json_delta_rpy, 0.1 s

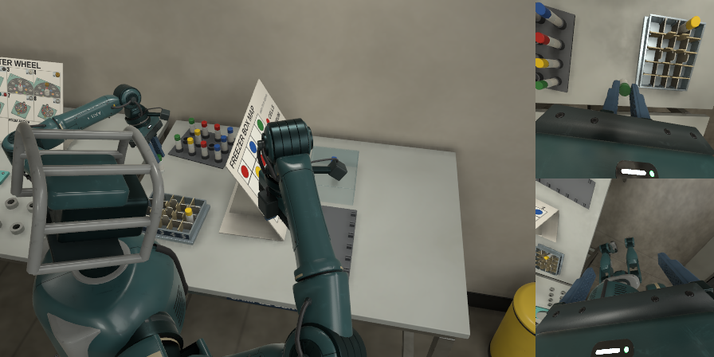R 328 -128 447, 0 0 -100, 0 -100 0, 110. L 278 561 138, 19 -21 -96, -75 -66 0, 19. Base. Camera 37 -637 1122, 33 66 -68, 88 -47 -2

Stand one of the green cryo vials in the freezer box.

{"left": {"position": {"x": -9.2, "y": -10.6, "z": 0.0}, "rotation": {"roll": 0.4, "pitch": -0.1, "yaw": -3.7}, "grip": 0.12}}
